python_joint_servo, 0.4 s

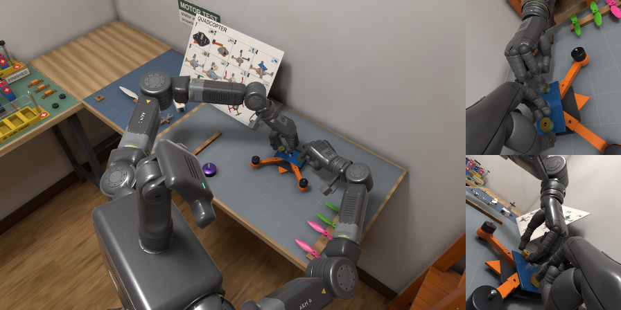R joints 79 4 -55 47 119 -60 -71, 608 127 46, 0 61 -79, -1 79 61, 0, tips 21 44 80, 17 51 125, 6 43 74, -10 40 66, -22 39 60. L joints 113 51 -105 91 107 -50 -15, 576 201 45, 0 0 -100, -65 76 0, 26, tips 15 -26 124, 24 -67 126, 7 -67 125, -10 -42 64, -21 -39 59. Torso joints 188. Base. Camera -11 -362 935, 37 54 -76, 82 -57 0
right.servo_j([1.371, 0.070, -0.967, 0.826, 2.083, -1.054, -1.241])
right.gripper.move(0.000)
right.move_thumb(0.021, 0.044, 0.080)
right.move_index(0.017, 0.051, 0.125)
right.move_middle(0.006, 0.043, 0.074)
right.move_ring(-0.010, 0.040, 0.066)
right.move_little(-0.022, 0.039, 0.060)
left.servo_j([1.969, 0.884, -1.830, 1.585, 1.875, -0.865, -0.256])
left.gripper.move(0.026)
left.move_thumb(0.015, -0.026, 0.124)
left.move_index(0.024, -0.067, 0.126)
left.move_middle(0.007, -0.067, 0.125)
left.move_ring(-0.010, -0.042, 0.064)
left.move_little(-0.021, -0.039, 0.059)
torso.move(0.188)
base.move(0.000, 0.000, 0.000)

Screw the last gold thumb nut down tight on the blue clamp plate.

right.servo_j([1.364, 0.056, -0.977, 0.803, 2.072, -1.054, -1.254])
right.move_thumb(0.021, 0.045, 0.080)
right.move_index(0.016, 0.053, 0.125)
right.move_middle(0.006, 0.044, 0.074)
right.move_ring(-0.010, 0.040, 0.067)
right.move_little(-0.022, 0.038, 0.060)
left.servo_j([2.085, 0.856, -1.955, 1.791, 1.312, -0.923, 0.825])
left.move_index(0.024, -0.068, 0.125)
left.move_ring(-0.010, -0.041, 0.065)
torso.move(0.187)
base.move(0.000, 0.000, 0.001)
